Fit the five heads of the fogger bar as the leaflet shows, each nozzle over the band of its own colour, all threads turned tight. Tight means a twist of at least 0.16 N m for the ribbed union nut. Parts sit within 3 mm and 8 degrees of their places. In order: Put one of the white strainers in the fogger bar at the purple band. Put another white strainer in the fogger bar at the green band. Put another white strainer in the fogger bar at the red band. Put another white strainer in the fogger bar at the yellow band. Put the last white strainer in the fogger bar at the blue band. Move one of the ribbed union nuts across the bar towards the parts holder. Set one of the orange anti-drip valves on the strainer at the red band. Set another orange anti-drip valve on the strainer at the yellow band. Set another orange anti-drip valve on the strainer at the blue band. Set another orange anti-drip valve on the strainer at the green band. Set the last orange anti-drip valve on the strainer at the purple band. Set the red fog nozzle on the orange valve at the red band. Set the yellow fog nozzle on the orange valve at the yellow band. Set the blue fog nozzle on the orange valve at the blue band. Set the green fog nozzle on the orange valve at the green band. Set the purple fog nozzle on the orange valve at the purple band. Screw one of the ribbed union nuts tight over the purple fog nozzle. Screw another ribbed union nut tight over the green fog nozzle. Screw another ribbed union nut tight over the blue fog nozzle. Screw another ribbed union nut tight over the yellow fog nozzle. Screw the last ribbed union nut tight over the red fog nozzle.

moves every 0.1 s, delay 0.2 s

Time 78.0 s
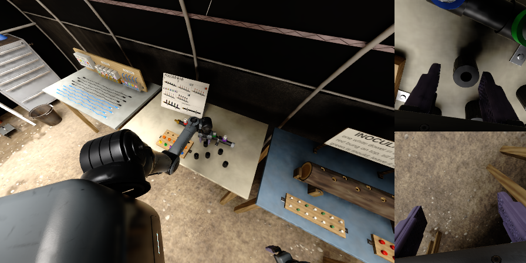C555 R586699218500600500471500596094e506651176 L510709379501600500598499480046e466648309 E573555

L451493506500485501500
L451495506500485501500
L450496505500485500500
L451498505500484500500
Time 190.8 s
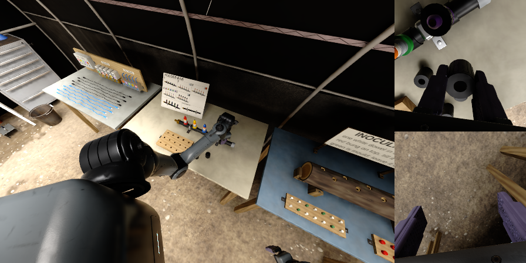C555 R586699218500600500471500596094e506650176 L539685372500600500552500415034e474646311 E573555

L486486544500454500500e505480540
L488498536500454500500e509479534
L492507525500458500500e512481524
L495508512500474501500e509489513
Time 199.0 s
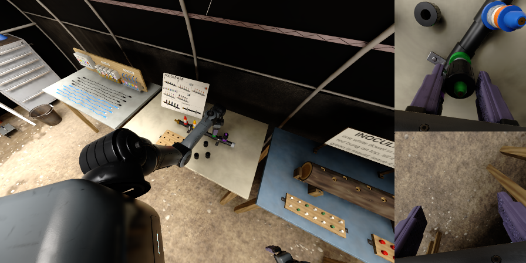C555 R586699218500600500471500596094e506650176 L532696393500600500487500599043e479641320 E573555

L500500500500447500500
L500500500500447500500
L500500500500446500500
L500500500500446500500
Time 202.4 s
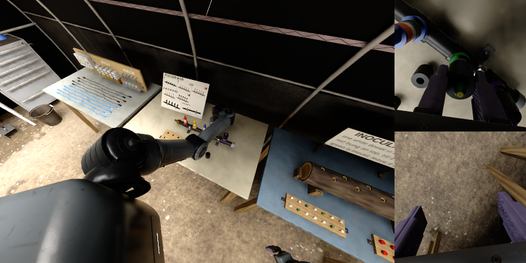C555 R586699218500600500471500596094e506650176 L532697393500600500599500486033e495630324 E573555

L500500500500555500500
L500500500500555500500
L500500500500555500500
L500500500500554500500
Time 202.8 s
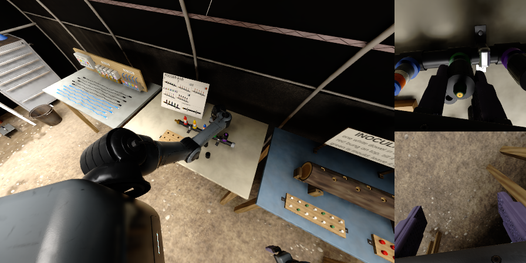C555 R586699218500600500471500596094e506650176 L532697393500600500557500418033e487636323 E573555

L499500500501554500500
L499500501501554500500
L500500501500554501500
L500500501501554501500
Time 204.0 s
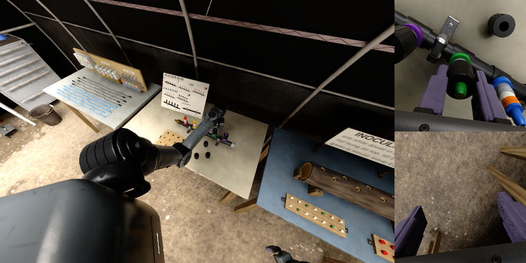C555 R586699218500600500471500596094e506650176 L532697393500600500406500533033e478641320 E573555

L500499501500554500500
L501499501500554500500e501494511
L501499501500554500500
L501499501500554500500
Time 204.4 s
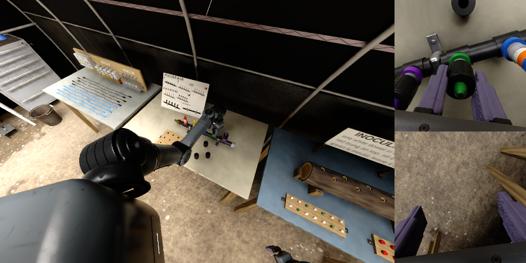C555 R586699218500600500471500596094e506650176 L532697393500600500461500592033e478639323 E573555

L501499501500553500500
L501499501500554500500
L501499501500554500500
L501499500500553500500
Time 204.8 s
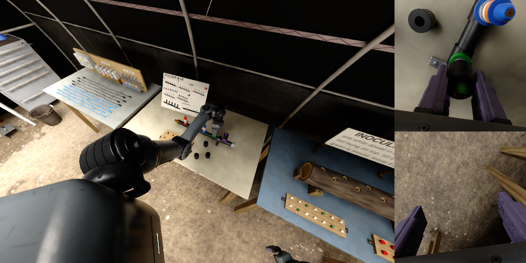C555 R586699218500600500471500596094e506651176 L532697393500600500542500591033e479636329 E573555

L501499500500553500500
L500499500500554500500e499494509
L500499500500554500500e500499502
L500499500500554500500e500500501
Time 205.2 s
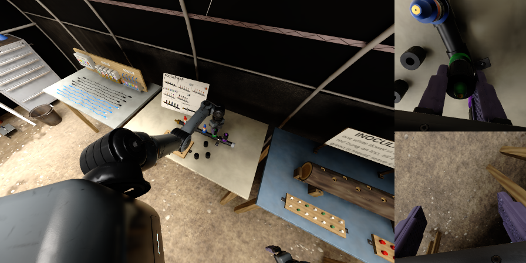C555 R586699218500600500471500596094e506651176 L532697393500600500595500530033e478632335 E573555

L500499500500554500500e500500500
L500499500500553500500e500500500
L500499500500554500500e500500500
L500499500500554500500e500500501
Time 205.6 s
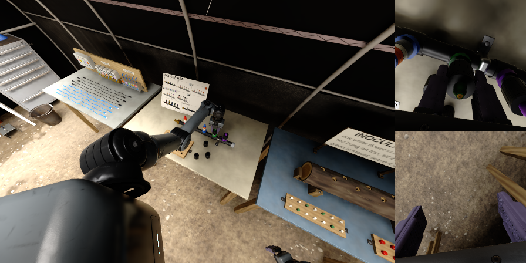C555 R586699218500600500471500596094e506650176 L532697393500600500586500450033e478631336 E573555

L500499500500550500500e499497505
L500499500500543500510
L500499500500528500500
L500499500500512500500
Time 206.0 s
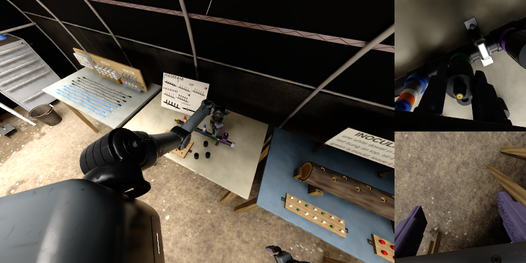C555 R586699218500600500471500596094e506650176 L532697393500600500528500404033e477629338 E573555

hold
hold
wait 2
L500500501500481500500
L500500500500461500500e503511485
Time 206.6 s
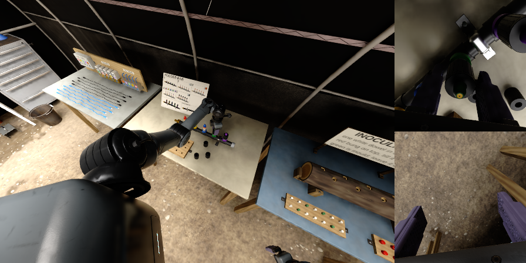C555 R586699218500600500471500596094e506650176 L532697393500600500518500402043e477628339 E573555

L500501499500452500500
L500501499500448500500
L499500501501446500500
L499500500501446500500
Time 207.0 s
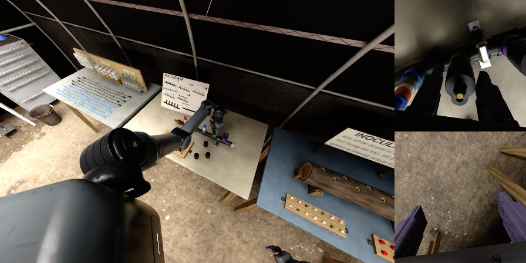C555 R586699218500600500471500596094e506651176 L532697393500600500569500428043e479633333 E573555

L500500499500446500500
L500500500500447500500
L500500501500447500500
L500500500500447500500
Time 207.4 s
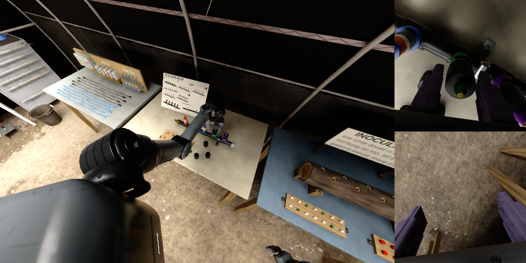C555 R586699218500600500471500596094e506650176 L532697393500600500600500504043e479638326 E573555

L501500499500447501500
L500500500500446501500
L500500501501446500500
L500500500501447500500
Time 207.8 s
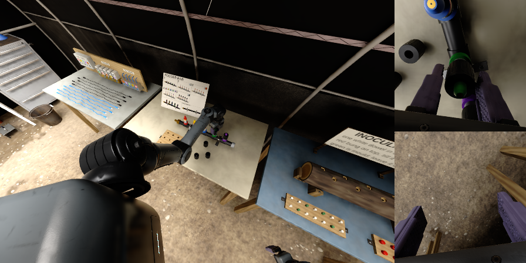C555 R586699218500600500471500596094e506650176 L532697393500600499565500576043e479640322 E573555

L500500500500447500500
L500500500500446500500
L500500500500446500500
L500500500500447500500
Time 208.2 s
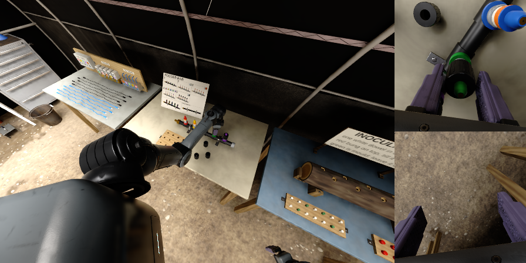C555 R586699218500600500471500596094e506650176 L532697393500600500487500599043e478641320 E573555

L500500500500447500500
L500500500500446500500
L500500500500446500500
L500500500500447500500
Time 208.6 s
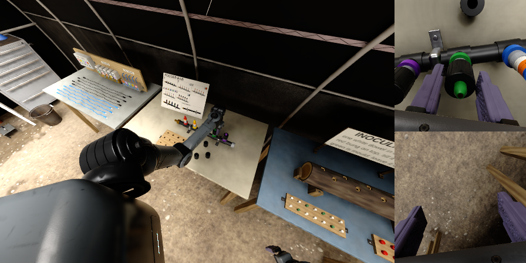C555 R586699218500600500471500596094e506650176 L532697393500600500418500557043e480640320 E573555

L500500501500447500500e512492506
L500499501500446500500
L501499500500446500500
L500500500500446501500
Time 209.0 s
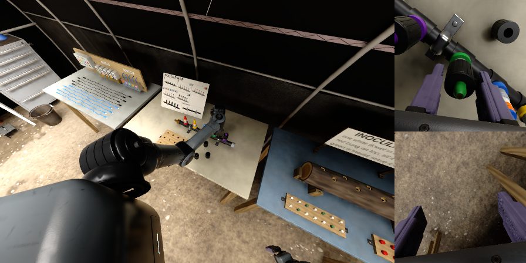C555 R586699218500600500471500596094e506650176 L532697393501600500403501477043e485638322 E573555

L499500500499447501500
L500499500500447500500
L500500500500446500500e513491502
L500501499500446500500e505497501
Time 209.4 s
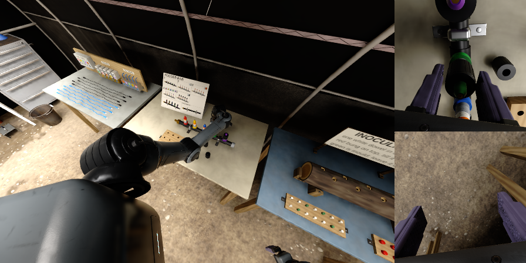C555 R586699218500600500471500596094e506650176 L532697393500600500451500413043e492633324 E573555

L500500500500447500500e502498501
L500500500500447500500e501499501
L500500500500446500500e499500500
L500500500500446500500e499500500
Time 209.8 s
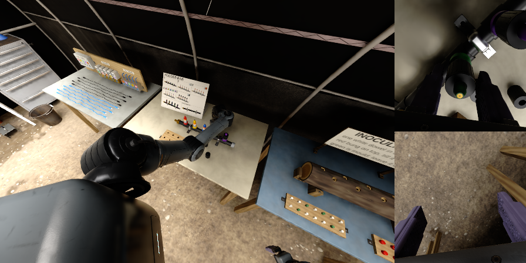C555 R586699218500600500471500596094e506650176 L532697393500600500532500405043e494631324 E573555

L500500500500446500500e501499501
L500500500500446500500e504497501
L500500500500450500500
L500500500500457500495
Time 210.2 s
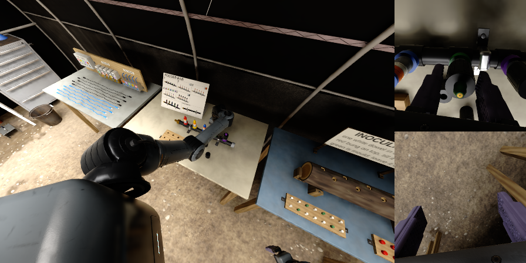C555 R586699218500600500471500596094e506651176 L532697393500600500592500460043e494631324 E573555

L501500500500473500500
L500500500500488500500
hold
L500500500500500500495
